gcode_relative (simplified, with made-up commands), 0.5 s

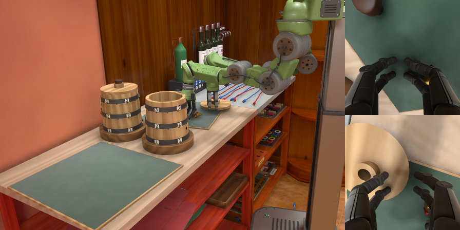R 473 -161 43, 2 -4 -100, -28 96 -4, 52, tips 19 -37 148, 18 32 146, -18 32 147, -18 -35 148. L 586 -9 22, 9 13 -99, -52 -84 -16, 13, tips 18 10 144, 18 -20 146, -18 -22 147, -18 10 144. Base. Camera 89 1605 643, 31 -89 -34, -95 -32 -5

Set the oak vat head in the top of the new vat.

T1 G91 G1 X1.3 Y-0.7 Z-0.8 A0.1 B0.0 C0.0 S54.9
T1 M100 (thumb) -1.3 3.9 -2.8
T1 M100 (index) 0.0 -12.9 -3.0
T1 M100 (middle) 0.0 -13.8 -3.3
T1 M100 (ring) 0.0 16.4 -4.2
T2 G91 G1 X1.4 Y-0.9 Z-0.7 A-0.1 B0.1 C-0.2 S16.9
T2 M100 (thumb) 0.6 6.7 2.3
T2 M100 (index) 0.0 -4.6 3.1
T2 M100 (middle) 0.0 -3.1 2.7
T2 M100 (ring) 0.0 7.5 2.6
M100 (base) 0.0 -0.1 0.0
